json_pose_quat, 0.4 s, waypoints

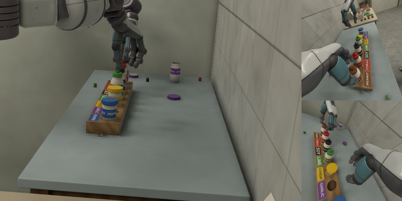R 678 70 216, 0 0 -100, 56 83 0, 46, tips 21 25 153, 34 91 154, 9 91 155. L 578 428 159, -15 -13 -98, -58 82 -2, 63, tips 21 -16 153, 34 -100 155, 9 -100 155. Base. Camera 1040 -1432 554, -17 94 -29, 98 20 7
{"right": {"position": [0.678, 0.070, 0.216], "rotation": [0.000, -0.290, -0.957, -0.002], "gripper": 0.046, "thumb": [0.021, 0.025, 0.153], "index": [0.034, 0.091, 0.154], "middle": [0.009, 0.091, 0.155]}, "left": {"position": [0.578, 0.428, 0.159], "rotation": [0.090, 0.299, -0.949, 0.041], "gripper": 0.063, "thumb": [0.021, -0.016, 0.153], "index": [0.034, -0.100, 0.155], "middle": [0.009, -0.100, 0.155]}, "base": [0.000, 0.000, 0.000]}

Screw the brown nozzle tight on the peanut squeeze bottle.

{"right": {"gripper": 0.045, "thumb": [0.021, 0.026, 0.153], "middle": [0.009, 0.090, 0.155]}, "left": {"position": [0.578, 0.429, 0.161], "rotation": [0.161, 0.343, -0.923, 0.070]}}
